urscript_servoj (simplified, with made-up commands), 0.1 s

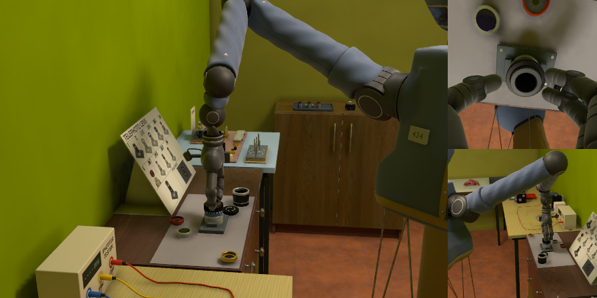R joints -30 125 18 128 -59 13 -83, 560 -452 83, 0 0 -100, -65 -76 0, 57, tips 0 -40 168, 15 40 170, -15 40 170. Torso joints 577. Base. Camera 1377 703 670, -57 -77 -29, -80 60 -1
servoj([-0.5223, 2.1807, 0.3131, 2.2405, -1.0244, 0.2222, -1.4436])
rq_move(160)
set_thumb([0.000, -0.040, 0.168])
set_index([0.015, 0.040, 0.170])
set_middle([-0.015, 0.040, 0.170])
set_torso([0.577])
set_base([0.000, 0.000, 0.0000])

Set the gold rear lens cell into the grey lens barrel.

servoj([-0.5309, 2.2204, 0.3496, 2.2393, -1.0193, 0.2556, -1.4054])
rq_move(165)
set_thumb([0.000, -0.038, 0.162])
set_index([0.015, 0.039, 0.168])
set_middle([-0.015, 0.039, 0.168])
set_base([0.000, 0.000, 0.0004])
